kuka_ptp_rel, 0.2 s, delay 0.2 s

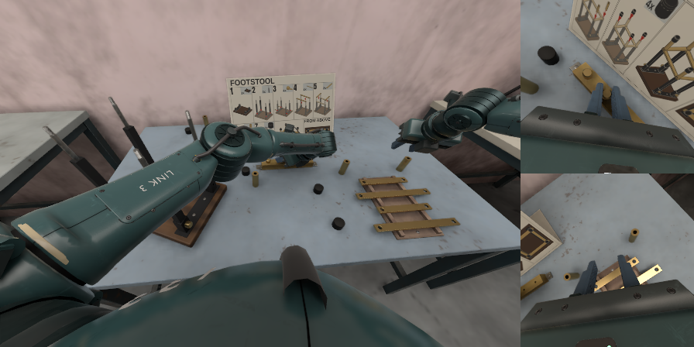R joints 111 54 -120 92 74 -53 53, 610 -342 157, 57 -7 -82, -13 -99 0, 38. L joints 83 -17 -116 36 63 -85 113, 623 24 43, 44 55 -71, 78 -63 1, 16. Torso joints 275. Base. Head 10 46. Camera 109 14 484, 68 12 -72, 17 -98 0

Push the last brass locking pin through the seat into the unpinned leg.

L: PTP_REL {A1 1.69, A2 0.66, A3 1.06, A4 1.76, A5 0.26, A6 -1.36, A7 -0.18}
L: GRIP(0.1)
